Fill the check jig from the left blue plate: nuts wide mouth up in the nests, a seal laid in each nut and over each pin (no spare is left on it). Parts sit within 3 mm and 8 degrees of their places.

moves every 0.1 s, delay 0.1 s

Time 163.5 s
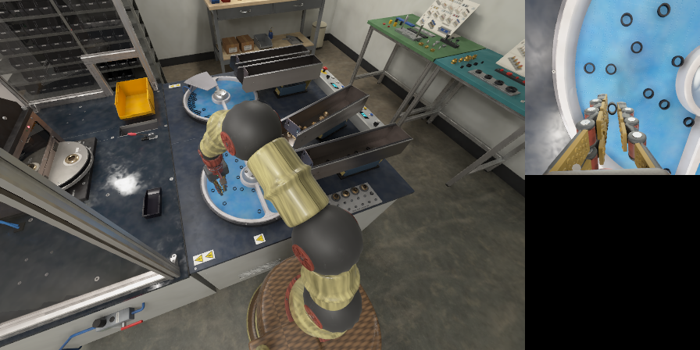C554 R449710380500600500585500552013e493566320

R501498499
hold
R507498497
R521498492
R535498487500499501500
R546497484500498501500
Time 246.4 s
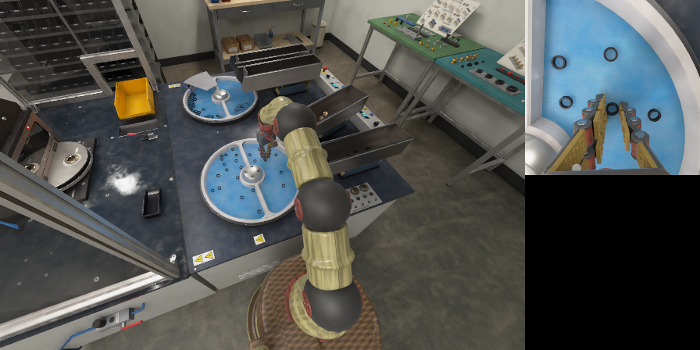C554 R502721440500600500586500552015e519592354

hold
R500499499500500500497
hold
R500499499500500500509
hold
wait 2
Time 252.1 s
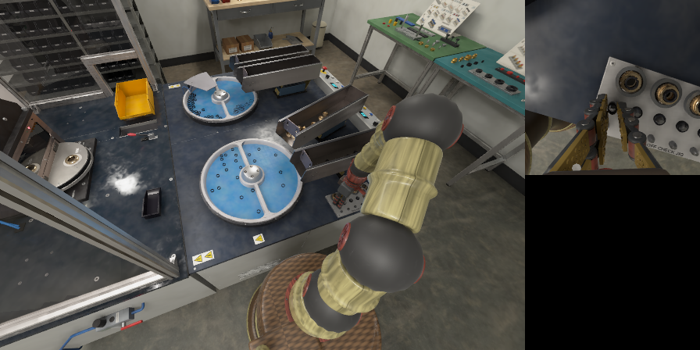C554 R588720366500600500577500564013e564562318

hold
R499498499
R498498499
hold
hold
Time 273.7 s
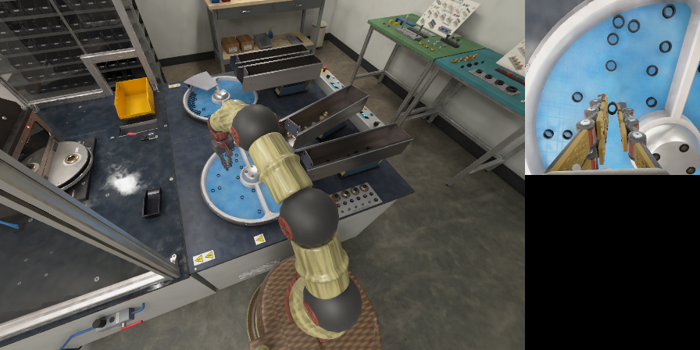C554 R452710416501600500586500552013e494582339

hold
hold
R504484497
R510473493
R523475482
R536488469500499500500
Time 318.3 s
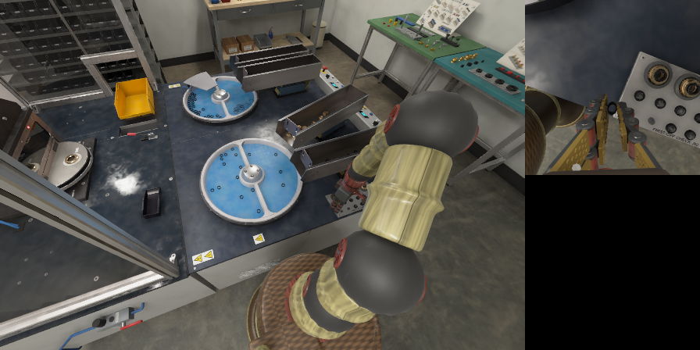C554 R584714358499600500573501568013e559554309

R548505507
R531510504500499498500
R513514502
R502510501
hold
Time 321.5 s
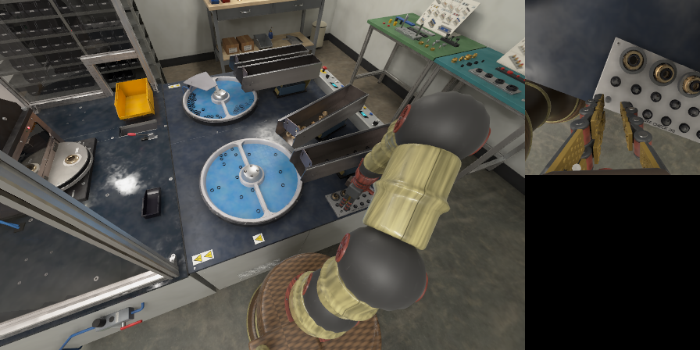C554 R589711360501600501573499569024e563555309

R447491491499502501500
R447491491500502501500
R447491491500502501500
R447492491500502501500
R447492494500502502500
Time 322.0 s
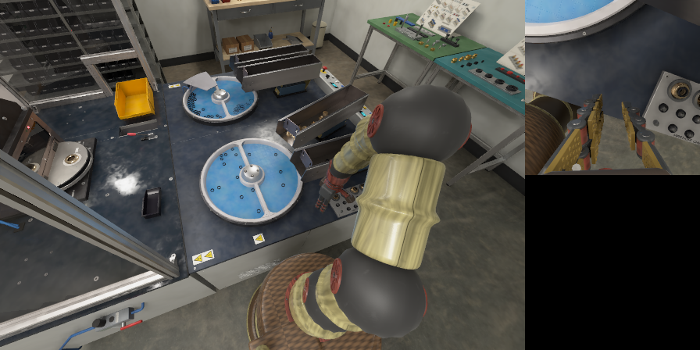C554 R561706356502600500575499566027e548548302

R446493497500502502500
R446494502
R447494507500502501500
R449495513
R450496517500502502500
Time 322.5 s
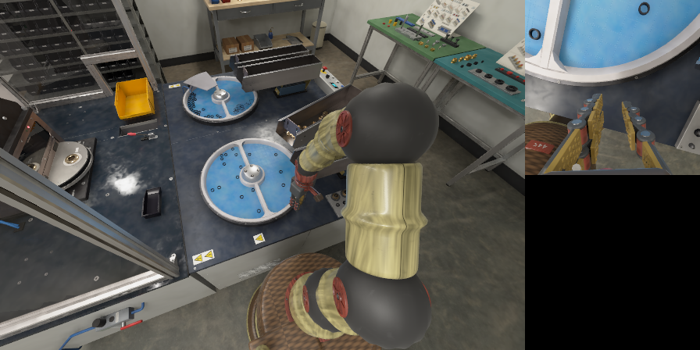C554 R532703357502600500578498563027e535546300

R451497522500502502500
R453498526500502502500
R456499530500502502500
R458500533500502502500
R459500536500502501500
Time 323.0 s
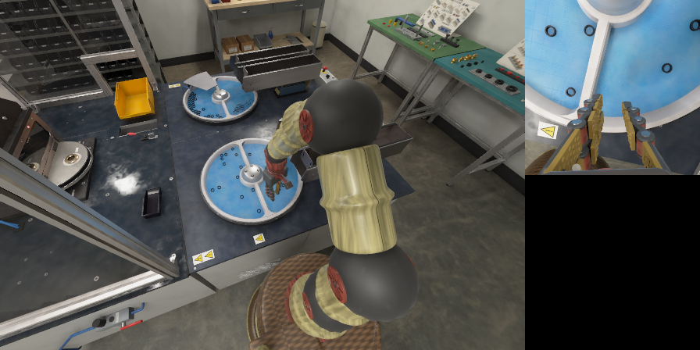C554 R507702371501600500580499560027e524549308

R460501536500502501500
R461501536501502501500
R461500536501502501500
R461500536501502501500
R461500536501502501500
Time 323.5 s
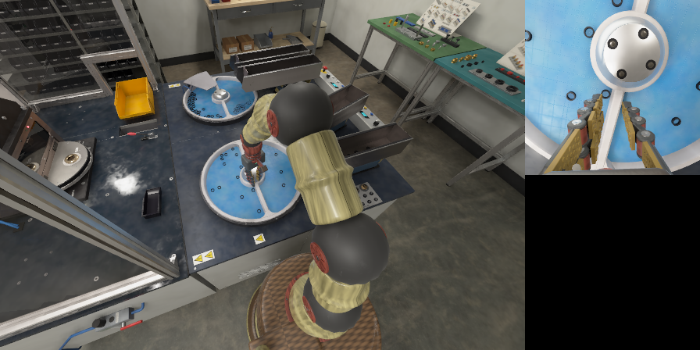C554 R485703391501600499582499557027e513558321

R462500536501502501500
R462500535501502501500
R462501535501502501500
R461500536
R461500536501502501500
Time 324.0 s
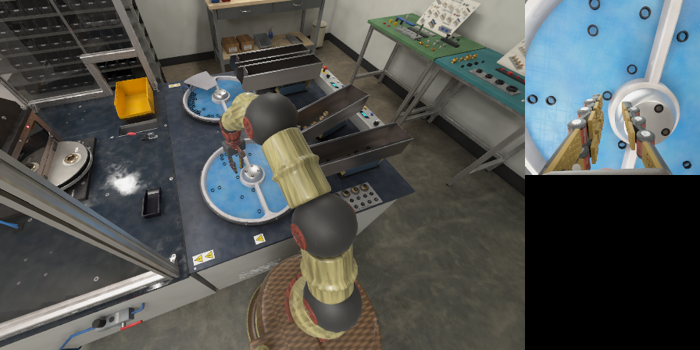C554 R464704410501600499584499554027e502571333

R462502535
R465509532501502501500
R470517528
R482523517
R494523506
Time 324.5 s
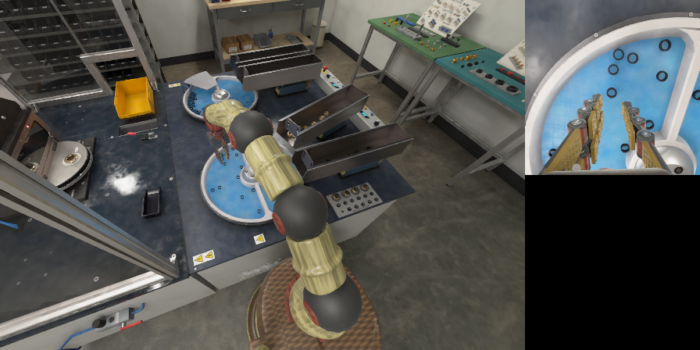C554 R445710427501600499586500552027e491590344

R501513500
hold
hold
hold
hold
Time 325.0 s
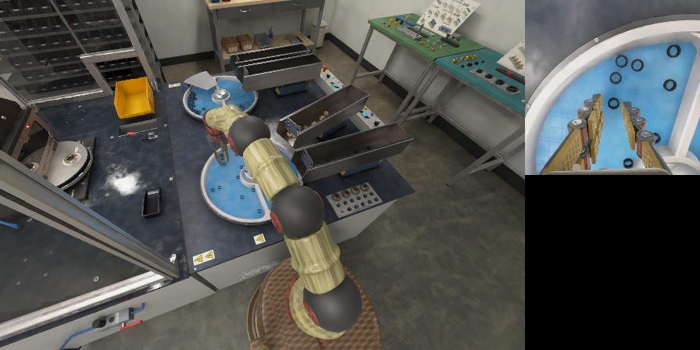C554 R444715428500600500586500552027e489595347

R501499500
R502501500
R503507499
R503510499
R502509499
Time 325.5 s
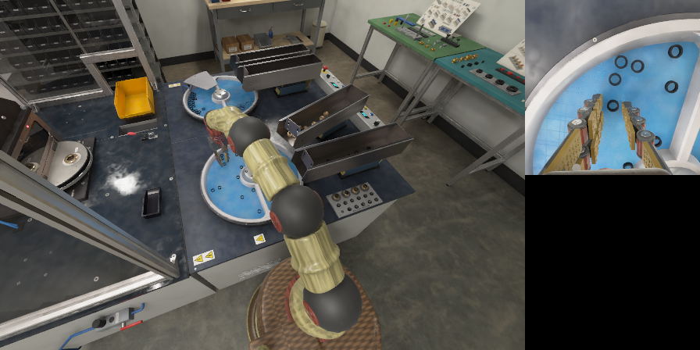C554 R444718428500600500586500552027e489596347

R501505500
hold
hold
R502499499500500500485
hold
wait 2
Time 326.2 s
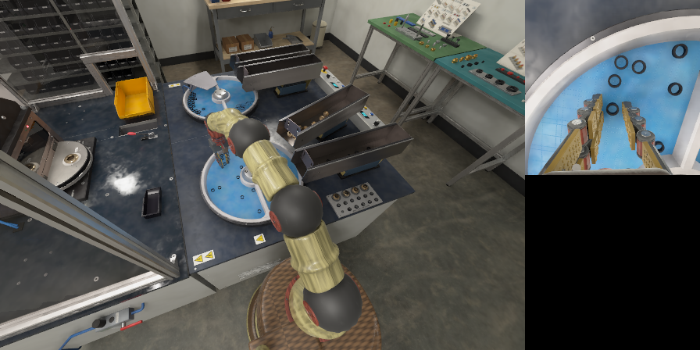C554 R444720428500600500586500552027e489598348

hold
hold
hold
hold
hold
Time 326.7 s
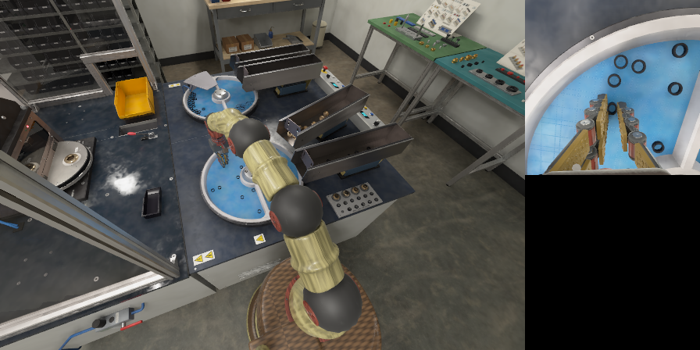C554 R445720428500600500586500552013e489598348

hold
R501496499
R501485499
R503474497
R507473493
R511480489
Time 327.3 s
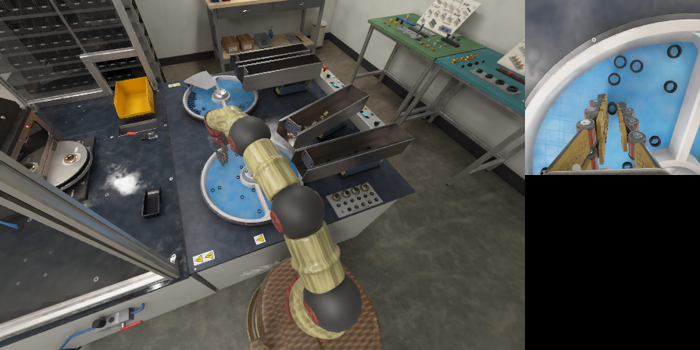C554 R445715428500600500586500552013e490594346

R508488493
hold
hold
hold
R501498498
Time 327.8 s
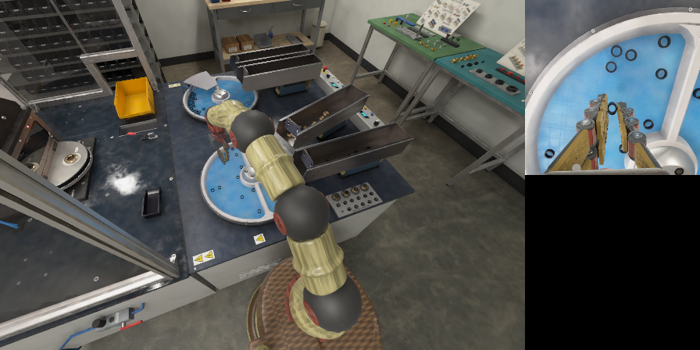C554 R447710426500600500586500552013e491589344

hold
R503490497
R505478496
R514475488
R528482475500499500500
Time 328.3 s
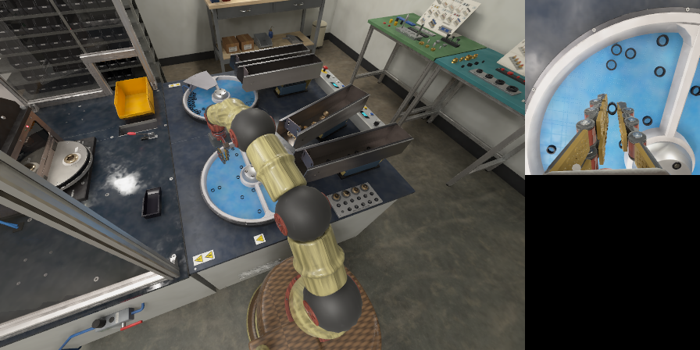C554 R448706425500600500586500552013e493586342

R537491466500498500500
R540495464500498500500
R540498464499498500500
R539499464499498500500
R539499464499498500500
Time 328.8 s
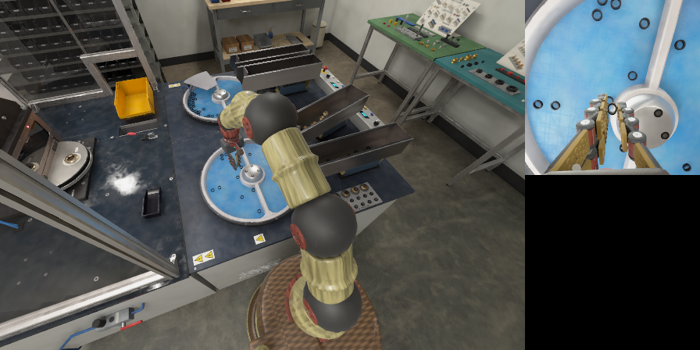C554 R466702408500600501584500554013e503569332

R540498464499498499500
R540498464499498499500
R540498464
R540498464499498500500
R539498464
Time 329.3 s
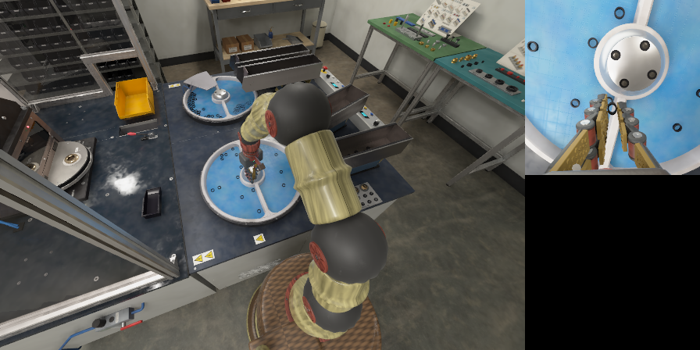C554 R487702389500600501582500557013e514557320

R539498464500498499500
R540498464500498499500
R541498465499498499500
R542499466499498499500
R543500470499498499500
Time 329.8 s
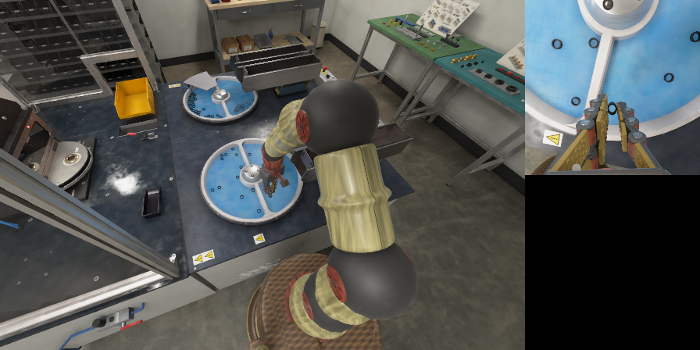C554 R508702370499600501580500560013e524549307

R545501473499497499500
R547503477
R549504481500498500500
R550505485500498499500
R551507489499498499500
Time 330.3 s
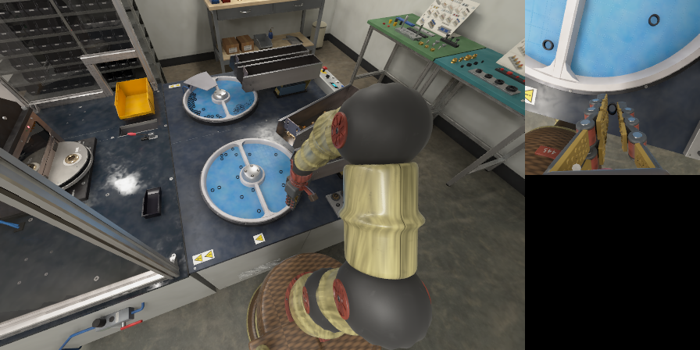C554 R532703356499600501577500564013e535546299

R552508495499498499500
R552508500
R552509503500498498500
R552509505
R552510506500498499500
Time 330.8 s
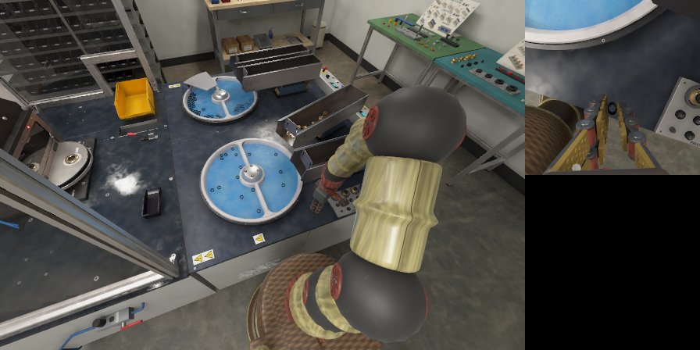C554 R560708354499600500575501566013e547549302

R552510507500498499500
R550510507500498498500
R548510506
R536512505501499498500
R518515503
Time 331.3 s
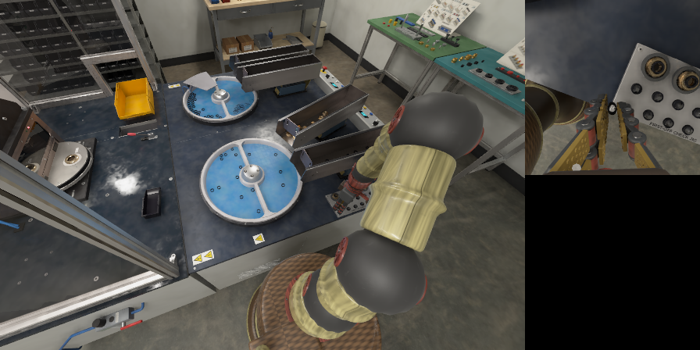C554 R587715356499600500573501569013e562556309

R504512501
R499505500500500499500
hold
hold
hold
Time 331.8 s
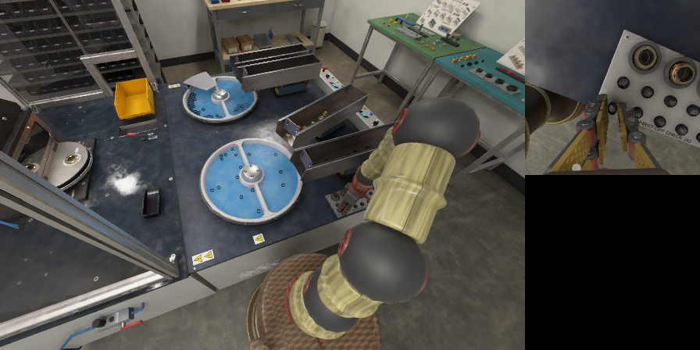C554 R591720357500600500572500569013e566559312

R501498500
R501498501
hold
hold
R499498499
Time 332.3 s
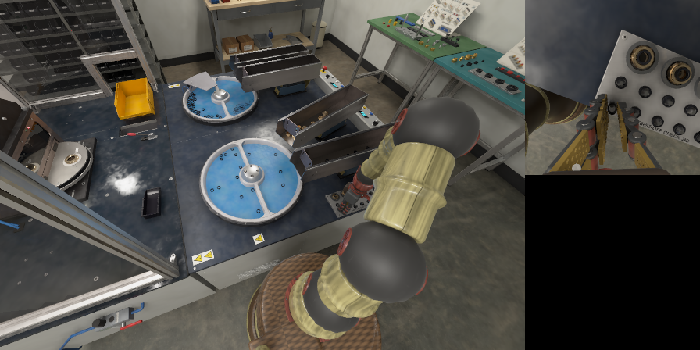C554 R592720358500600500572500569013e566560313

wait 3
R499501499
R499503499
R499505499
R499506499500500500509
hold
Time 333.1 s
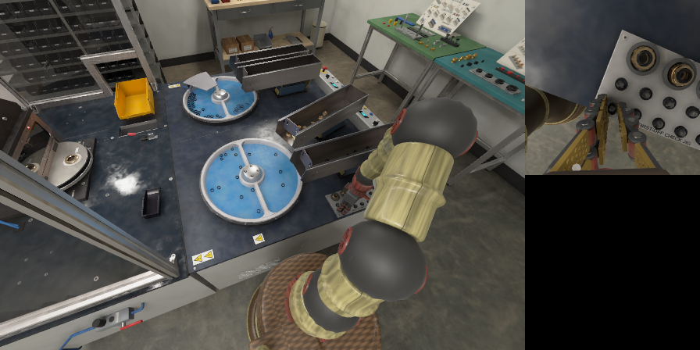C554 R592721358500600500572500569013e566561314

hold
hold
hold
R500498498
hold
